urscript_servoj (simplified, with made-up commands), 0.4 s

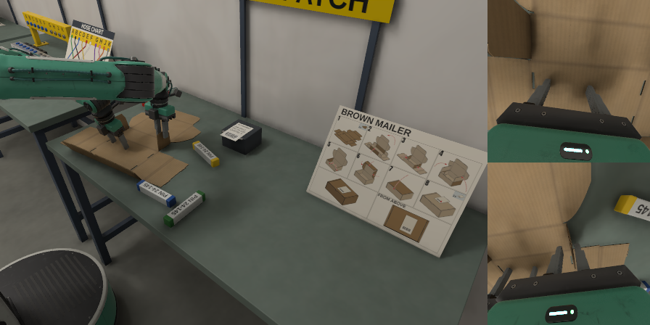R joints 77 24 -105 73 87 -72 38, 640 -142 64, -9 -2 -100, 23 -97 0, 24. L joints 55 17 -89 93 44 -81 86, 523 -3 16, 20 2 -98, 11 -99 0, 72. Torso joints 725. Base. Camera 34 -1159 758, 58 56 -59, 68 -73 -1
right: servoj([1.3434, 0.4189, -1.8288, 1.2816, 1.5218, -1.2514, 0.6606])
right: rq_move(200)
left: servoj([0.9550, 0.2944, -1.5605, 1.6203, 0.7624, -1.4192, 1.5056])
left: rq_move(88)
set_torso([0.725])
set_base([0.000, 0.000, 0.0000])

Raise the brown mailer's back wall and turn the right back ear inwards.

right: servoj([1.3443, 0.4180, -1.8273, 1.2792, 1.5241, -1.2539, 0.6581])
right: rq_move(211)
left: servoj([0.9423, 0.2975, -1.5646, 1.6061, 0.7528, -1.3892, 1.5009])
set_base([0.000, 0.000, 0.0002])
